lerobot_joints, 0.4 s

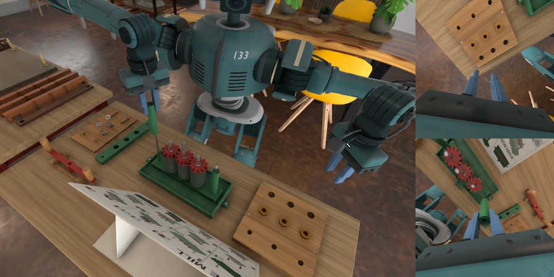R joints 132 39 -105 121 -56 85 20, 331 -124 1073, 0 0 -100, 83 -56 0, 22. L joints 90 91 -67 125 103 -107 -18, 306 385 1029, 1 0 -100, -82 -58 -1, 27. Torso joints 358. Base. Camera 740 201 1475, -66 -24 -72, -38 92 5
{"right_j1.pos": 131.8, "right_j2.pos": 39.3, "right_j3.pos": -105.5, "right_j4.pos": 121.1, "right_j5.pos": -56.5, "right_j6.pos": 85.1, "right_j7.pos": 19.9, "right_grip.pos": 20, "left_j1.pos": 89.6, "left_j2.pos": 90.8, "left_j3.pos": -67.4, "left_j4.pos": 125.2, "left_j5.pos": 103.0, "left_j6.pos": -107.4, "left_j7.pos": -18.5, "left_grip.pos": 24, "t1.pos": 357.7, "forward.pos": 0.0, "left.pos": 0.0, "turn_left.pos": 0.0}

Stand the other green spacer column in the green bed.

{"right_j1.pos": 129.5, "right_j2.pos": 39.7, "right_j3.pos": -104.4, "right_j4.pos": 121.9, "right_j5.pos": -58.4, "right_j6.pos": 85.1, "right_j7.pos": 5.3, "right_grip.pos": 0, "left_j1.pos": 89.6, "left_j2.pos": 90.9, "left_j3.pos": -67.5, "left_j4.pos": 125.2, "left_j5.pos": 103.0, "left_j6.pos": -107.3, "left_j7.pos": -18.5, "left_grip.pos": 24, "t1.pos": 358.2, "forward.pos": -0.2, "left.pos": 0.0, "turn_left.pos": 0.0}
